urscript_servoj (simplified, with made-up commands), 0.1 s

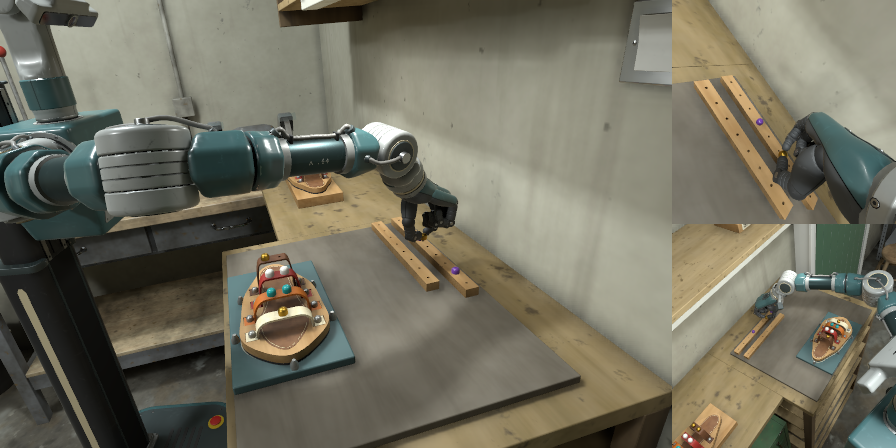R joints 101 34 -109 67 109 -45 -10, 710 -115 67, 1 0 -100, 78 62 1, 2, tips 18 33 106, 18 58 108, 6 44 68, -10 41 60, -21 40 54. Torso joints 611. Base. Camera 559 -780 415, -1 91 -41, 100 -3 -8
servoj([1.7657, 0.5898, -1.8958, 1.1779, 1.9013, -0.7825, -0.1757])
rq_move(249)
set_thumb([0.018, 0.033, 0.106])
set_index([0.018, 0.058, 0.108])
set_middle([0.006, 0.044, 0.068])
set_ring([-0.010, 0.041, 0.060])
set_little([-0.021, 0.040, 0.054])
set_torso([0.611])
set_base([0.000, 0.000, 0.0000])

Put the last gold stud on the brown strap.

servoj([1.8012, 0.7356, -1.8647, 1.3827, 1.8912, -0.8201, -0.2236])
rq_move(255)
set_thumb([0.018, 0.035, 0.105])
set_index([0.019, 0.054, 0.106])
set_ring([-0.010, 0.041, 0.059])
set_little([-0.021, 0.041, 0.055])
set_base([0.000, 0.000, -0.0004])
